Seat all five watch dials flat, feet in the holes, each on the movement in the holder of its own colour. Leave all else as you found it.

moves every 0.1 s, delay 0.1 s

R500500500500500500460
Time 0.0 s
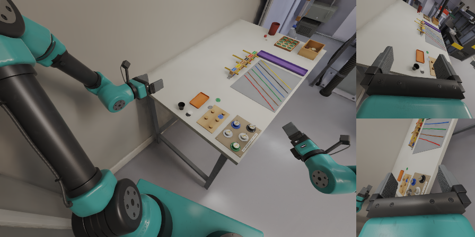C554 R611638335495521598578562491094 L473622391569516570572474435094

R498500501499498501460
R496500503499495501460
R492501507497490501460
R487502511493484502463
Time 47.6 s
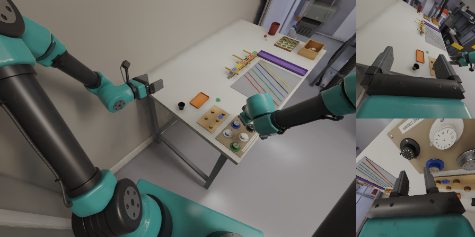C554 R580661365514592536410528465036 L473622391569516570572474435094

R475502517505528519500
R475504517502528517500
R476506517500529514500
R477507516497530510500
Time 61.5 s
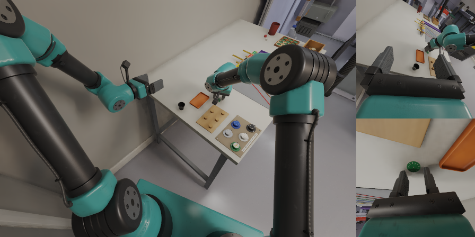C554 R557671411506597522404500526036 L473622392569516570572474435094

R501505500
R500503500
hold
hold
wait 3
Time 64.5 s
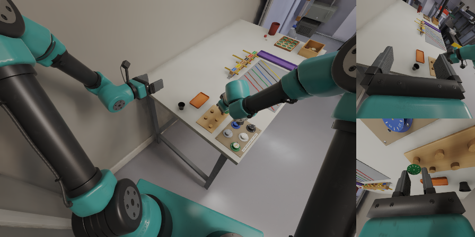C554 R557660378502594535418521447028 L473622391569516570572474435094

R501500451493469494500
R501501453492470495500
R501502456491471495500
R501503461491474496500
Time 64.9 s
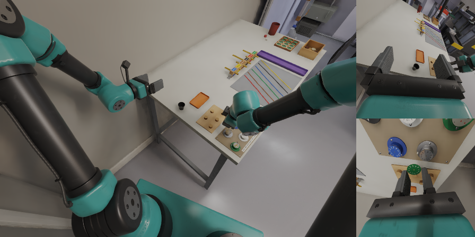C554 R557659357496597524453520414028 L473622391569516570572474435094

R501504464491476496500
R500505468491478497500
R500505473491481499500
R500505478492485501500
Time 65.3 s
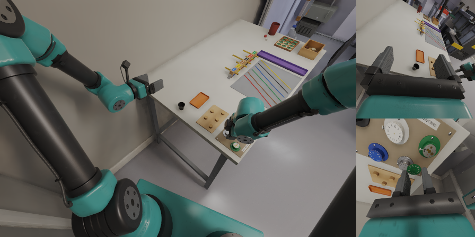C554 R557661342494599510487509401028 L473622391569516570572474435094

R500505484494489501500
R499504489495493501500
R499503494497496501500
hold
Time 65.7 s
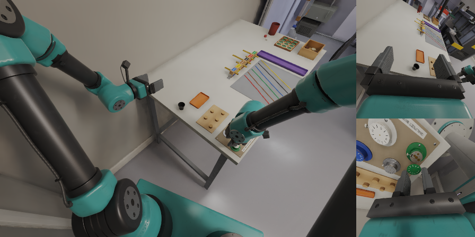C554 R557663335491600501501501400028 L473622391569516570572474435094

R501501499499500500500
hold
R500500500
hold
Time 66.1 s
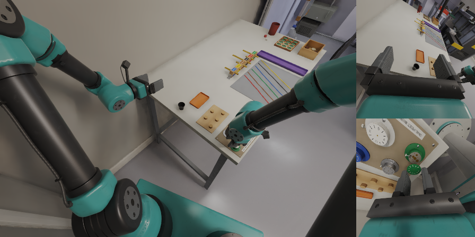C554 R557663335491600500502500400028 L473622391569516570572474435094

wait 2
R503502499
R506505498
R506507498
R505507498
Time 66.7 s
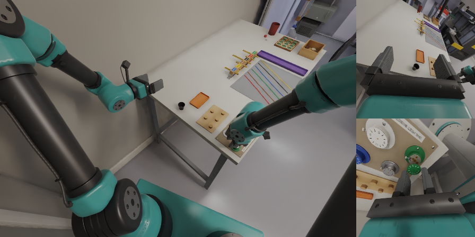C554 R558664335491600500502500400028 L473622391569516570572474435094

R504506499
R502505499
R501504500501500500500
hold
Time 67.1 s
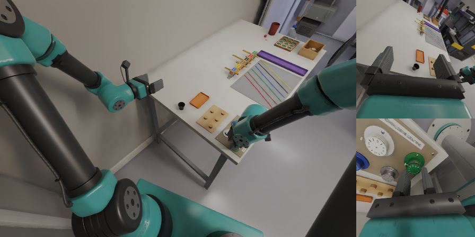C554 R560667334491600500502500400028 L473622391569516570572474435094

hold
R500500500
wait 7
R500501500
hold
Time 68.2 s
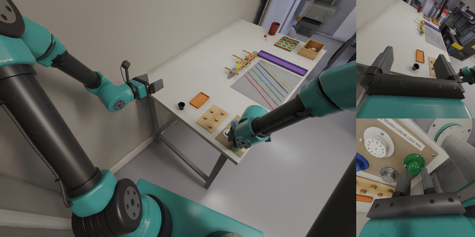C554 R560667334491600501502501400028 L473622391569516570572474435094

hold
R499500501
R499500500
R500500499
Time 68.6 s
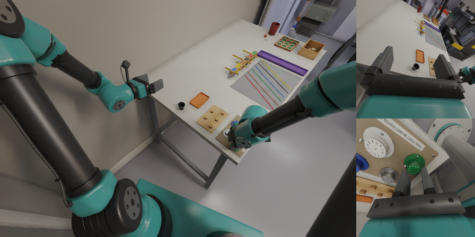C554 R560668334491600501502501400028 L473622391569516570572474435094

hold
hold
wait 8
R500500499
hold
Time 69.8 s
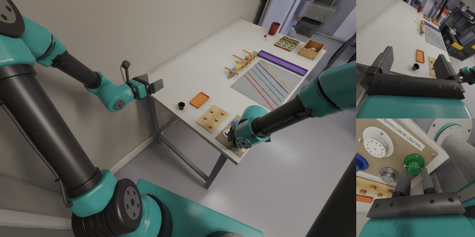C554 R560668334491600501502501400028 L473622391569516570572474435094

R500500500
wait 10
R501500501
hold
R500500500
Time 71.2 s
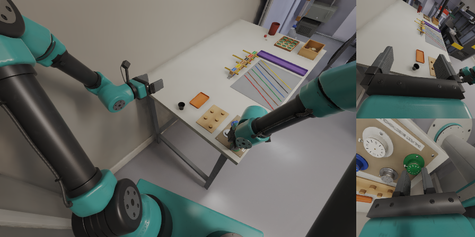C554 R560668334491600501502501400028 L473622391569516570572474435094

hold
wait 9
R499500499
hold
R500500500
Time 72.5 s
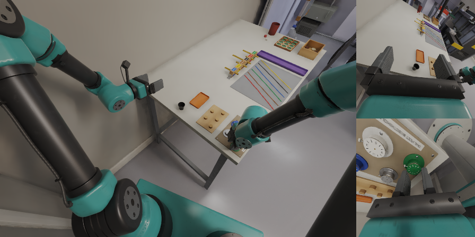C554 R560668334491600501502501400028 L473622391569516570572474435094

hold
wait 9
R501500501
hold
R500500500
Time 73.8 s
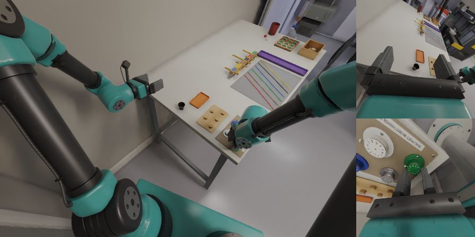C554 R560668334491600501502501400028 L473622391569516570572474435094

hold
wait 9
R499500499
hold
R500500500
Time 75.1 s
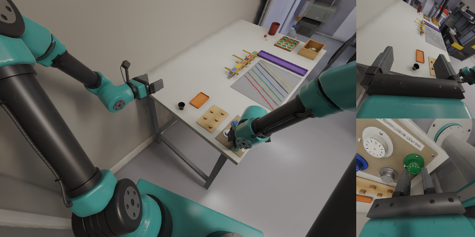C554 R560668334491600501502501400028 L473622391569516570572474435094

hold
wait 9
R501500501
hold
R500500500
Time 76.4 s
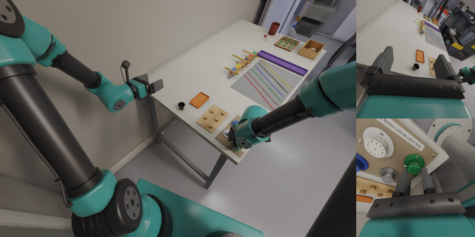C554 R560668334491600501502501400028 L473622391569516570572474435094

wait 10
R499500500
hold
R500500500
hold
hold
hold
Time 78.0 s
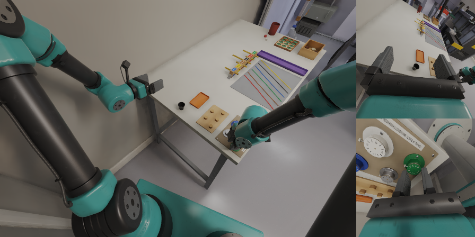C554 R560668334491600501502501400028 L473622391569516570572474435094

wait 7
R501500499
hold
R500500500
hold
hold
hold
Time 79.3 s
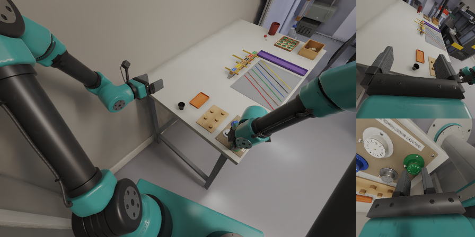C554 R560668334491600501502501400028 L473622391569516570572474435094

hold
hold
hold
hold
hold
R499500501
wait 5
R501500499
hold
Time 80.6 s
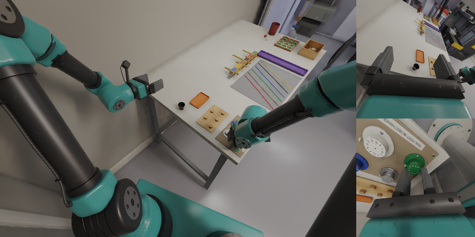C554 R560668334491600501502501400028 L473622391569516570572474435094

R500500500
hold
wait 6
R500501500
hold
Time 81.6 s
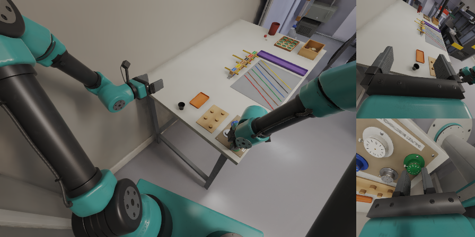C554 R560668334491600501502501400028 L473622391569516570572474435094

hold
R500500500500500500508
hold
hold
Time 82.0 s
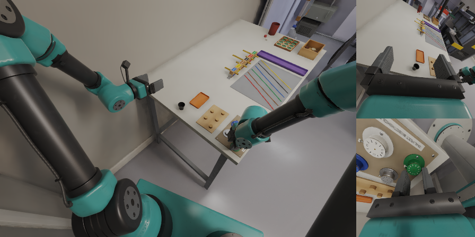C554 R560668334491600501502501400034 L473622391569516570572474435094

hold
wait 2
R500499500500500499500
R500497500500500497500
R502494500499499493500
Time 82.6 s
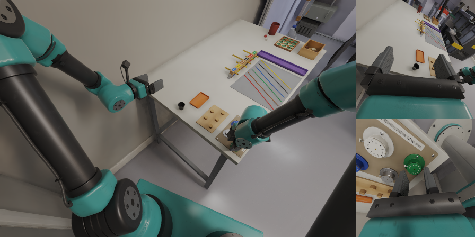C554 R560668334492600501502501400036 L473622391569516570572474435094

R506493500499499489500
R511494500499500484500
R514495500499501479500
R514497500500501479500
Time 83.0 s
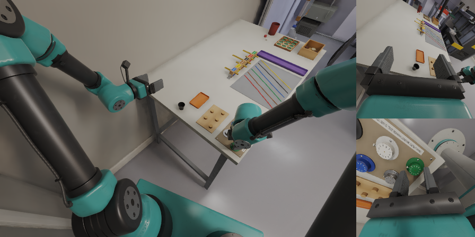C554 R564665334512599499503499400036 L473622391569516570572474435094

R513498500501500482500
R509499501502500487500
R505500501502500492500
R503500500
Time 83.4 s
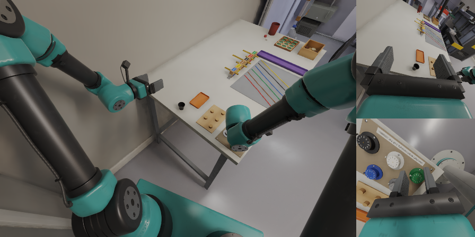C554 R568664334535594501502500400036 L473622391569516570572474435094

hold
hold
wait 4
R500500500500500500477
hold
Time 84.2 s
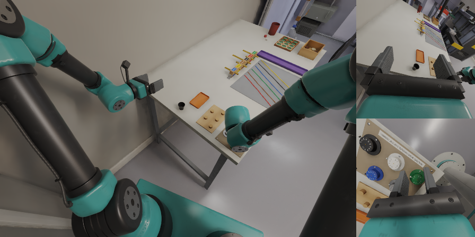C554 R569664334537593501502500400031 L473622391569516570572474435094

hold
hold
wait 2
R500501500
R500502500
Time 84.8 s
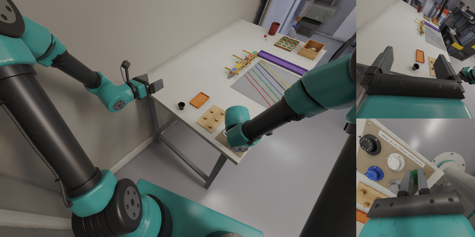C554 R569664334537593501502500400013 L473622391569516570572474435094

R500503500
R500503500
R500503500
R500503500
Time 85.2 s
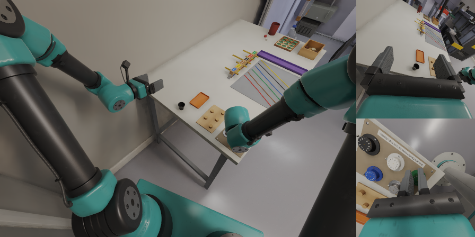C554 R569665334537593501502500400013 L473622391569516570572474435094

R500503500
R500503500
hold
R500501500
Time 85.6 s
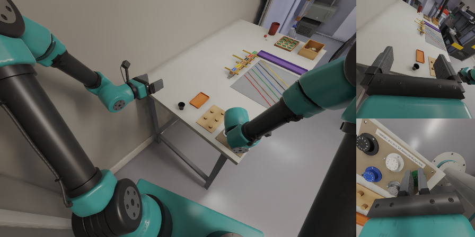C554 R569666334537593501502500400013 L473622391569516570572474435094

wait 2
R500500500
R500499500
R500497500
R500496500
R500497500
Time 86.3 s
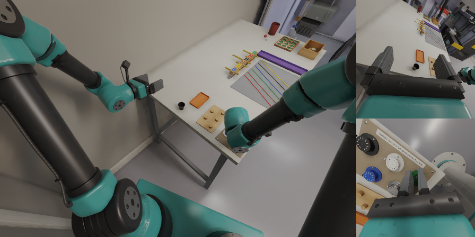C554 R569666334537593501502500400013 L473622391569516570572474435094

hold
hold
R500498500499500500521
R500497500
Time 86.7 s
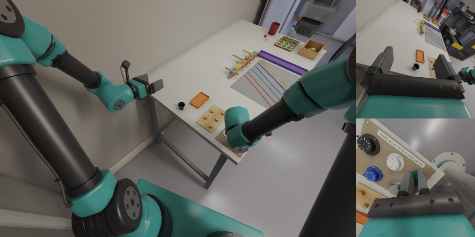C554 R569665334537593501502500400013 L473622391569516570572474435094

hold
hold
hold
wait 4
R500497500501500500500
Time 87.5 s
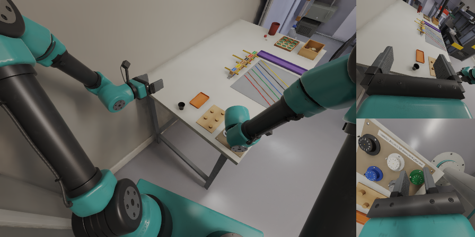C554 R569664334537593500502500400034 L473622391569516570572474435094

R500494500501499501500
R500487499501498503500
R501479499501498505500
R504470498502498508500
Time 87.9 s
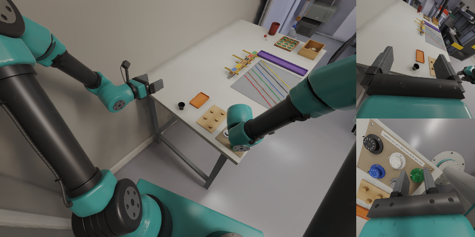C554 R569660334534594502504501400034 L473622392569516570572474435094

R509463497503497511500
R517462493505498513500
R524466490506499514500
R527477489505501512500
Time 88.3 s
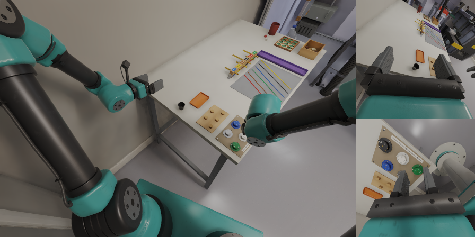C554 R575645332517598509506508401034 L473622392569516570572474435094

R526487490503502509500
R519495493502502506500
R512498495501501503500
R506500498500500501500
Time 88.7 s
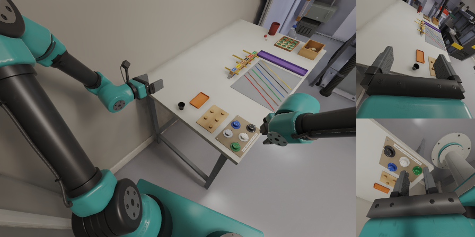C554 R584639328505599514503514401034 L473622391569516570572474435094

hold
hold
hold
hold
